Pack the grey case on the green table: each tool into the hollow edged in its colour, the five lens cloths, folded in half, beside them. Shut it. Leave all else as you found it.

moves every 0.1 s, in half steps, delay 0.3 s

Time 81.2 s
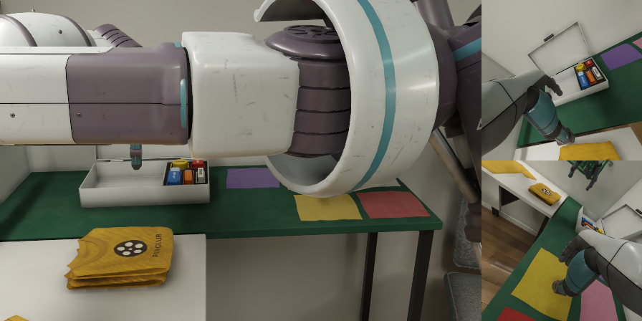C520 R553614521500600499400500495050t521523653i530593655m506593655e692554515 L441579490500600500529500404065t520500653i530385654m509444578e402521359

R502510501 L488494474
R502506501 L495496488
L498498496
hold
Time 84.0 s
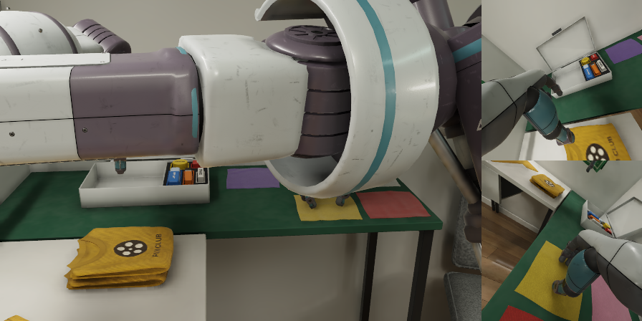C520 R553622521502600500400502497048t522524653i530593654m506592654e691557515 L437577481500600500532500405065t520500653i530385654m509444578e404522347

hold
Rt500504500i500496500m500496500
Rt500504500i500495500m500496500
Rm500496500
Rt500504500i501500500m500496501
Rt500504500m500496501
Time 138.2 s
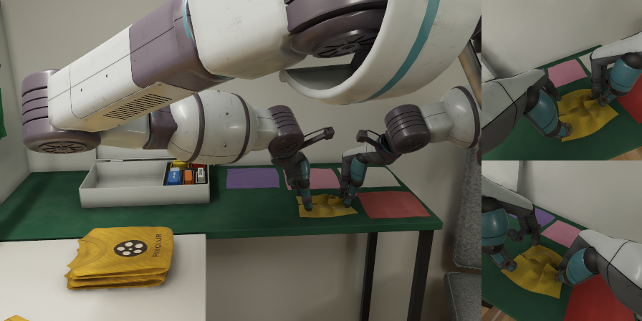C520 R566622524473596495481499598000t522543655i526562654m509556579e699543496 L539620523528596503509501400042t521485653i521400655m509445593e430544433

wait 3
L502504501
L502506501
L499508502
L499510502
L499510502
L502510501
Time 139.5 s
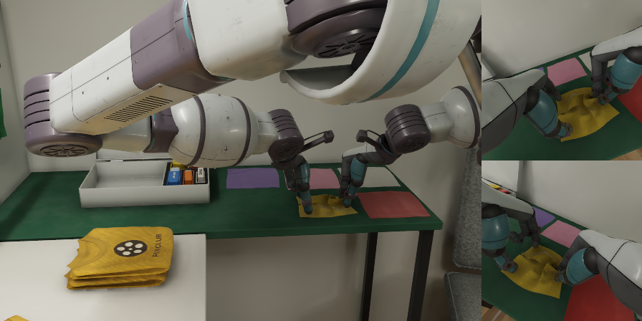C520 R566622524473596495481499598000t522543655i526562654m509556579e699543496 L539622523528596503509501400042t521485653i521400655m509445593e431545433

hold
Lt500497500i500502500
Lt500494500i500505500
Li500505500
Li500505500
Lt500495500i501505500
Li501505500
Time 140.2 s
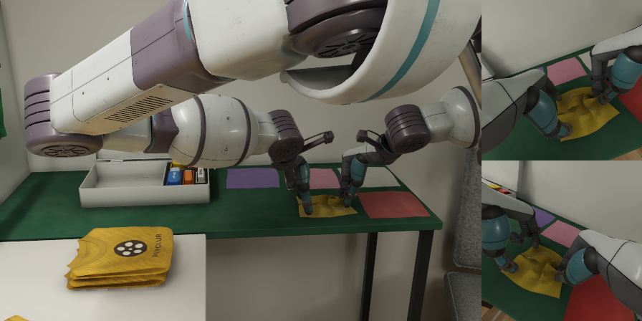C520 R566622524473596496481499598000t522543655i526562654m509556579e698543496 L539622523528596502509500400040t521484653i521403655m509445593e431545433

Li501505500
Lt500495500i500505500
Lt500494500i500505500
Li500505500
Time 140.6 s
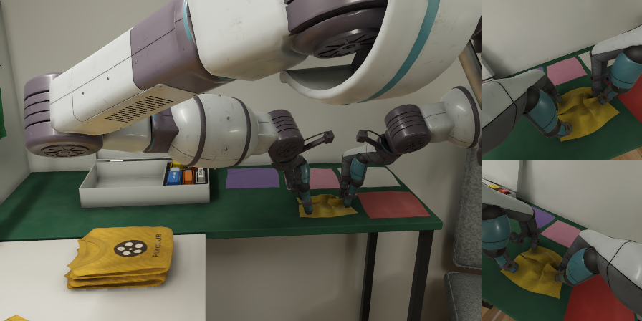C520 R566622524473596496481499598000t522543655i526562654m509556579e698543496 L539622523528596502509500400035t522483654i522408655m509445593e431545433

Lt500494499i501505500
Lt500493499i501505500
Lt500494499i501505500
Lt499494500i500505500
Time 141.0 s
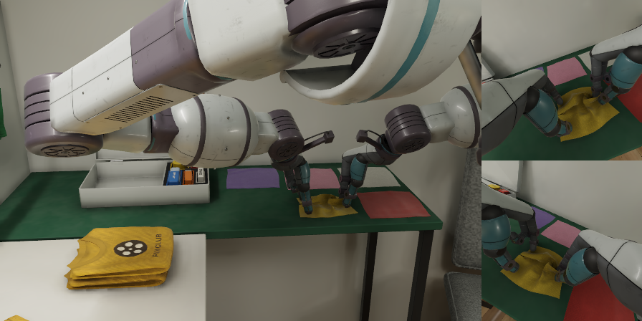C520 R566622524473596496481499598000t522543655i526562654m509556579e699543496 L539622523528596502509500400031t522481654i522414655m509445593e431545433

Li500505500
Lt499494500i500505500
Lt500493500i501505500
Lt500493500i501505500
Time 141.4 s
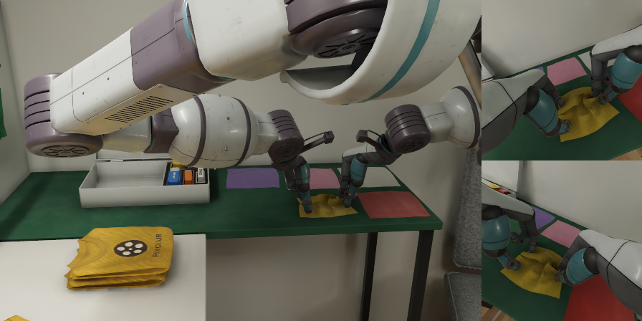C520 R566622524473596496481499598000t522543655i526562654m509556579e698543496 L539622523528596503509500400023t522476654i523421655m509445593e431545433

Lt500492499i501505500
Lt499491499i500505500
Li500505500
Lt499493500i500505500
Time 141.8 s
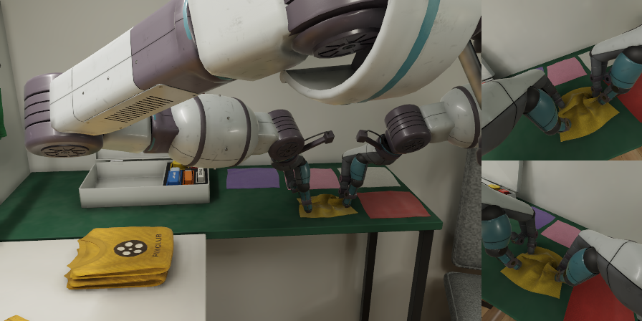C520 R566622524473596496481499598000t522543655i526562654m509556579e698543496 L539622523528596502509500400017t522473654i524426655m509445593e431545433

Lt499494500i500505500
Lt500493500i501505500
Lt499491499i501506499
Lt499491499
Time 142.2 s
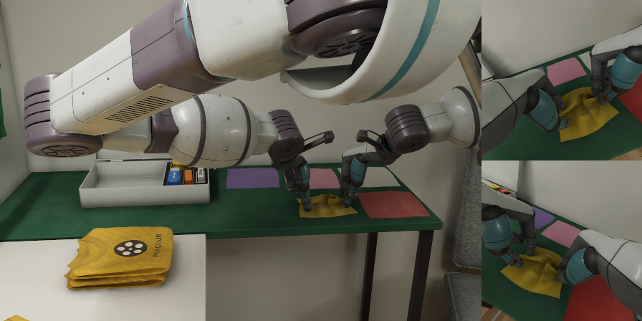C520 R566622524473596496481499598000t522543655i526562654m509556579e698543496 L539622523528596503509500400008t522467654i525433655m509445593e431545433

Lt499491499i500503499
hold
Lt500492499
Lt500492499
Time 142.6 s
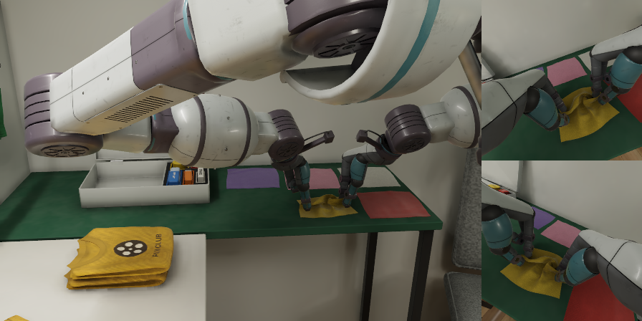C520 R566622524473596496481499598000t522543655i526562654m509556579e698543496 L539622523528596503509500400000t522461654i526439654m509445593e431545433

Lt500492499
Lt499492499
R500506503 L499502502t500491499i500498500
R500502503 L499498502t500491499
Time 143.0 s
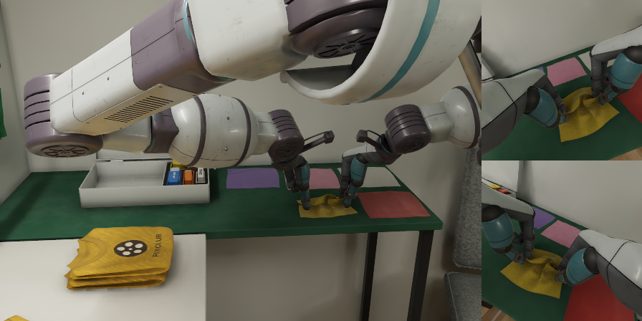C520 R566622524473596496481499598000t522543655i526562654m509556579e698543496 L539622523528596503509500400000t522457654i525437655m509445593e431545433

R500494503500500500500 L499492504t500495499i500501500
R502484501 L500482503t501493497i501507498m500500498
R500476500t500516495i501492497 L500476500500502500500t501494498m500501496e493480505
R501474498500502500500t500514496i501494498m500500501 L500474497e493478505
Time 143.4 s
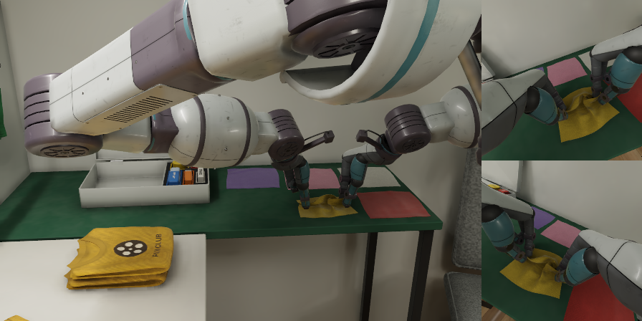C520 R566621524473596495481499598000t522543655i526562654m509556579e699543496 L539621523528596503509500400000t521453654i525433655m509445593e431545433

R498474499t500513497i500495499m500499503 L498474499500502500500m500500496e493480505
R500476500m500499504 L496474502m500500496
R499476502500502500500m500499504 L495476503500502500500
R499472502i501493498m500500503 L496474505500504500500m500500498
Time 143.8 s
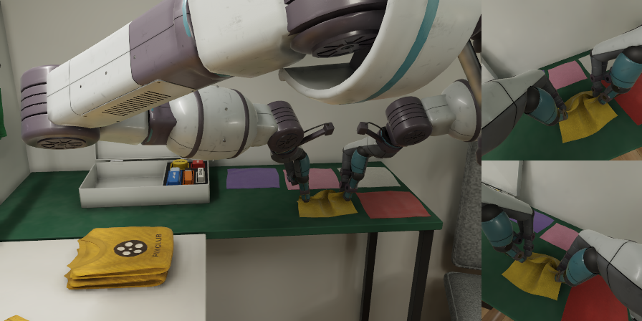C520 R566616525473596496482499598000t522543655i525563655m509556580e699540497 L539616523528596503508501400000t521453654i525434655m509446589e430541434

R499472502500504500500 L495474503
R499474502 L495474503500504500500
R499476502500504500500m500500501e498488509 L495474503m500500499
R499474502 L495474506500504500500
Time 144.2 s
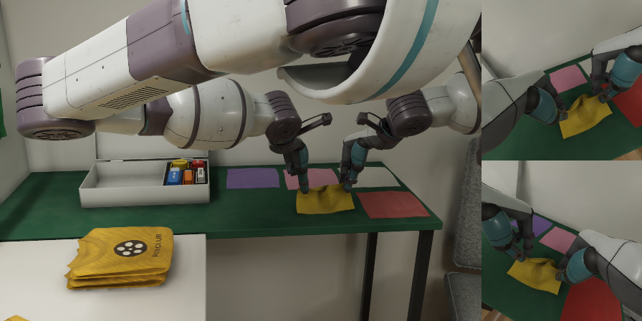C520 R566610525473596497484499599000t521546655i525565655m509555584e700539497 L538610524528596502506501400000t521453654i525434655m509446586e428538434

R499474502498502499500 L495474506
R499476502498502499500 L493476505e493474505
R497480500500504500500 L495480503500502500500e493476505
R497484500 L496484505e496482502
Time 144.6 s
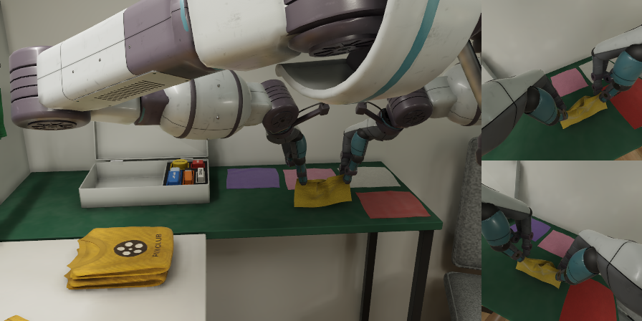C520 R566605525473596497486499599000t521546655i525565655m509555585e699537499 L537605525528596502503501400000t521453654i525434655m509446585e427534435

R499492502 L500494500e499494502
Le500496500
L500502500
hold
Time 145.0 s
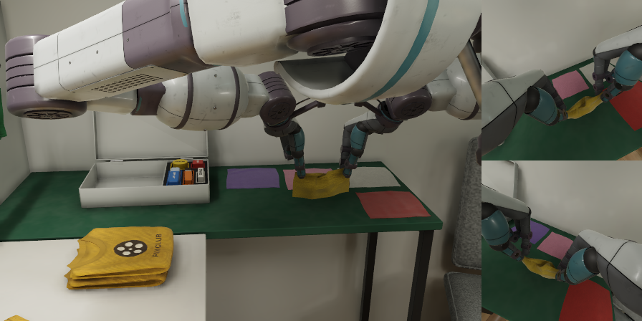C520 R565601525473596497488499599000t521546655i525565655m509555585e699536500 L536601526528596502502501400000t521453654i525434655m509446585e426530435

L500500500
hold
hold
hold
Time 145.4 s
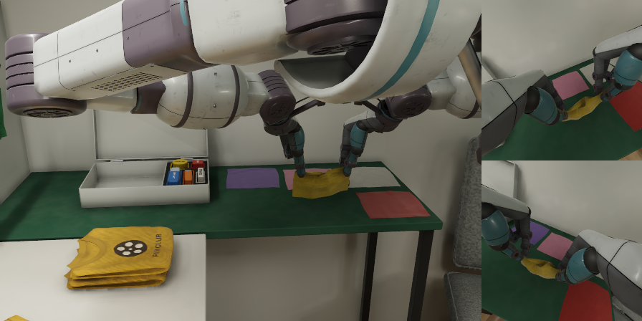C520 R565602526473596497488499599000t521546655i525565655m509555585e699536500 L536602525528596502502501400000t521453654i525434655m509446585e426530435

R492496501 L490498502500502500500
R481494505 L481494505
R467490509503500500500 L467488509502500501500
R454486511504498498500 L456486512504500501500
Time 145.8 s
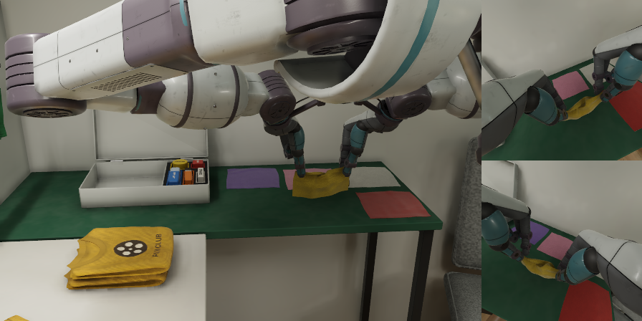C520 R565601526473596497488499599000t521546655i525565655m509555585e698536500 L536601526528596502502501400000t521453654i525434655m509446585e425529435

R442480514507498498500 L443482515506502502500
R433478517507498498500 L436478517506502502500
R428478518507498498500 L429474519506502502500e473466467
R425474518507498498500 L426474519506502502500e473464467
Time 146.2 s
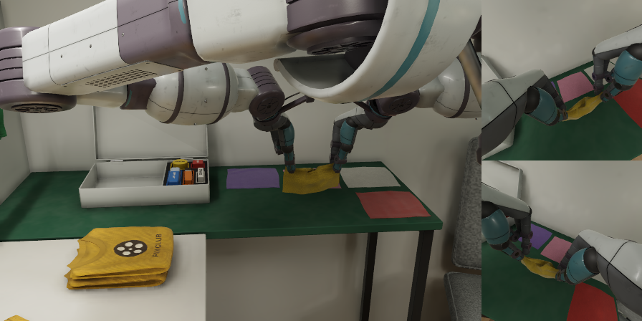C520 R556598528473596500487497599000t521546655i525565655m509555585e690542504 L527598528526596504501504400000t521453654i525434655m509446585e422526430

R424474519507500498500e417528540 L426474519507502504500e474466465
R424474519508500496500e415522539 L426474519507500504500e477468465
R424476519508498496500e416518534 L425474521506500502500
R423480517507498498500e417518530 L424478519506500502500
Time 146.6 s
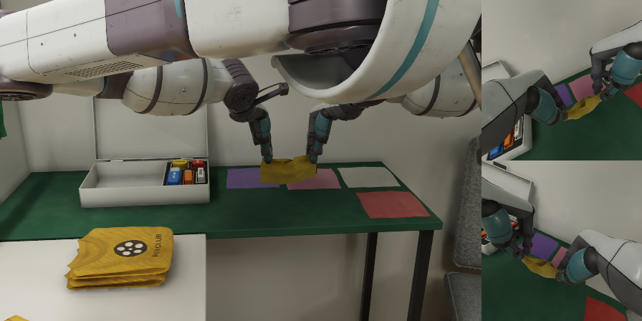C520 R541594532475597504486493599000t521546655i525565655m509555585e674549512 L512593532524597508500508400000t521453654i525434655m509446585e416519423

R424484519507498498500 L424484519506502502500
R422484521507500498500 L424486519506502502500
R421488520506500500500 L422488521506500502500
R421492520507500501500e419510518 L421492520506500502500
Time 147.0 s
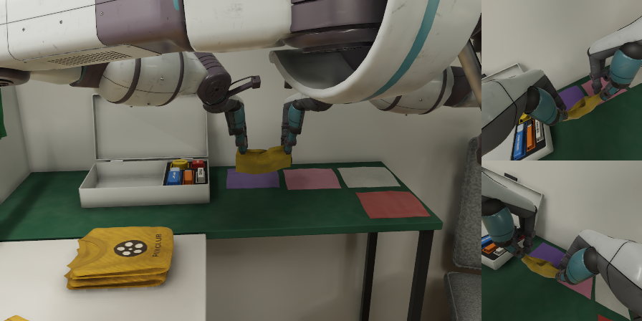C520 R523589537477597509484487598000t521546655i525565655m509555585e657553519 L494588537522597512498513401000t521453654i525434655m509446585e412513416

R422496518508498499500e421506517 L421496520506500502500
R422498518e422506512 L424500519506500502500
R422502518506500500500t501511497i501491497m500500499e421506510 L421502520506500502500
R421502520507500501500t501512497e421504507 L421500520506500502500
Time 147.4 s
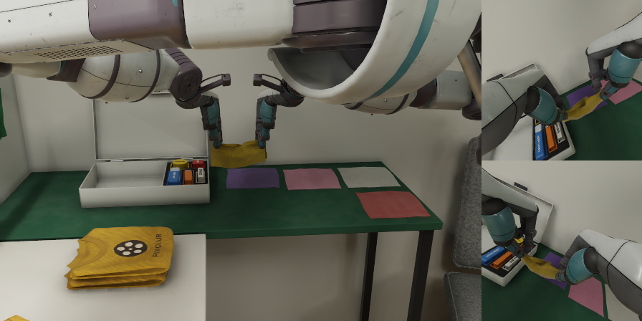C520 R507587541478597513484483597000t521546655i525565655m509555585e640555523 L478587541521596516498517401000t521453654i525434655m509446585e410510411

R421500520507500501500t501513496i502490496m500500498e424502504 L421502520506500502500
R421500520506500500500t501513496i502489496m500500497e425502502 L421502520504500501500t500493498i501507498m500500499
R422500518506500500500t501514496i502487496m500500496e423500501 L421502520504500501500
R422502518506500500500e425498499 L421502520506500502500
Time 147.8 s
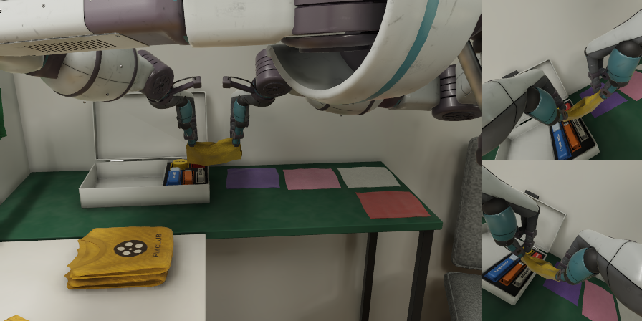C520 R492587545478596516484480597000t521546655i525566655m509555584e623556524 L464587545520596520498520402000t521453654i525434655m509446585e408506408

R422502518507500501500m500501498e427496496 L421500520506500502500t501492498i502508498m500499498
R421500520507500501500e429494495 L421500520506500502500t501491497i502509497m500499497
R421502520m500501499e427492494 L421500520506500502500t501490497i501510497
R421504520506500500500e428492492 L421504520506498502500t501489497m500500498
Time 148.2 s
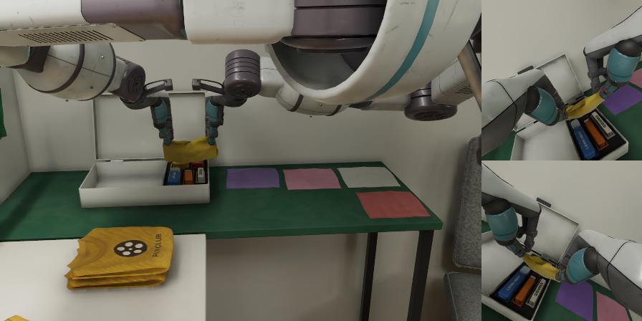C520 R474588549479596520483476596000t521546655i525565655m509555580e607556524 L445587549519595523497524403000t521454654i526435655m509445583e408502408

R422504521507500501500e428490489 L420504521504498501500t501487497i501509497m500500498
R422504518507498501500 L421506520504500501500t501486496i502510496
R424508519507500501500 L421510520506500502500m500499498
R427518522507500501500 L422520521507500504500i502511496
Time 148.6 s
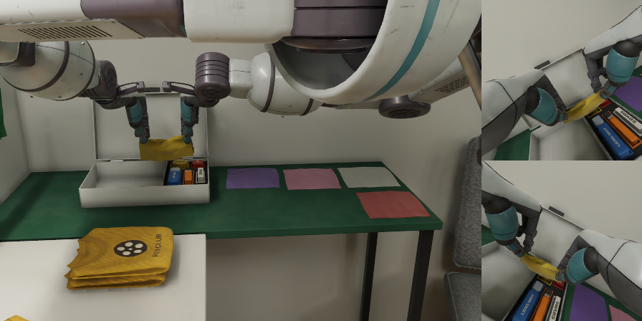C520 R458588553479595524483473595000t521546655i525565655m509556579e591554522 L429587553518595527497527404000t521454654i525436655m509445580e408504408

R434528523507500501500 L431530523507500501500
R444538523e447498479 L438538524507500501500
R458542519504500501500e460500482 L454542521
R470538517506500502500 L463538516
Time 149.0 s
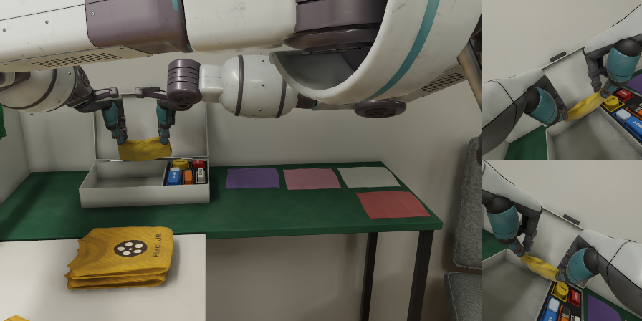C520 R443592558480594528483469593000t521546655i525565655m509556579e577552518 L414592558518594530497531405000t521454654i526436655m509444579e410517408

R480530512 L477528512503500503500
R488524508 L484522507
R493512505t501513496i502489496 L492510504t501487497i501509497
Rt501511497i501491497m500499501 Lt501490497i501507498m500501501
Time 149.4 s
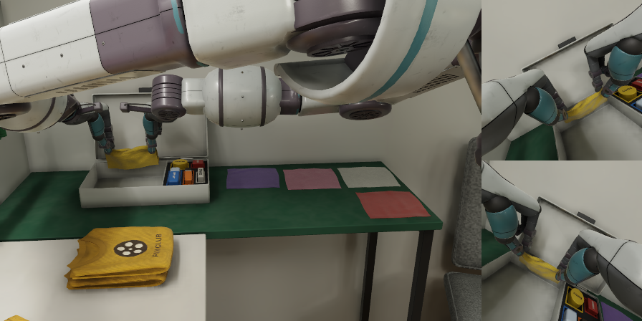C520 R437600561479593530483467593000t521546655i525565655m509556579e569553514 L406599561517593532496533406000t521454654i526436655m509444579e414527412

Rt501510497i501492497m500499503 Lt501491498i501506499m500501503
Rm500499504 Lt501491498m500501504
Rm500499504 Lm500501504
hold
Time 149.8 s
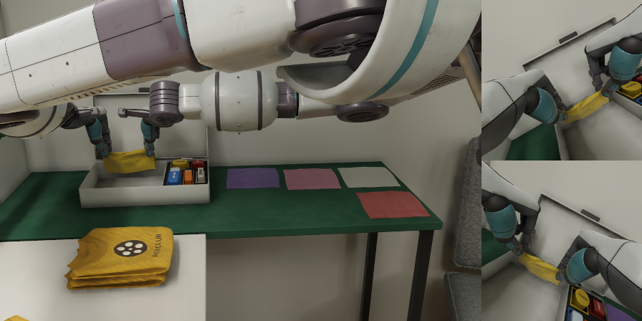C520 R436601561479593530483466593000t521547655i525566655m509555580e568553513 L406600561516593533496534406000t521454654i525435655m509445580e414529413

L500500500501500498500m500500502
Rm500500501
L500502500
hold
